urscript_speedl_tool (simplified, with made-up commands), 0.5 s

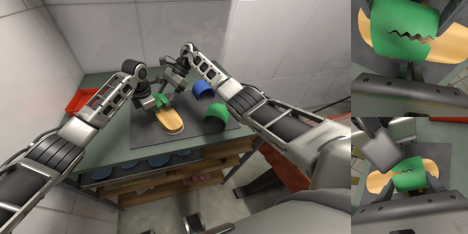R -51 358 443, -52 79 -33, -54 0 84, 78. L -109 399 379, 7 100 5, 54 0 -84, 12. Camera 428, 0 73 68, 100 0 0

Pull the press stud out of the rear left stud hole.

right: speedl(in_tool([-0.019, -0.001, 0.020, 0.00, 0.00, 0.00]), a=5)
right: rq_move(95)
left: speedl(in_tool([-0.017, -0.001, -0.001, 0.00, -0.01, 0.00]), a=5)
left: rq_move(255)
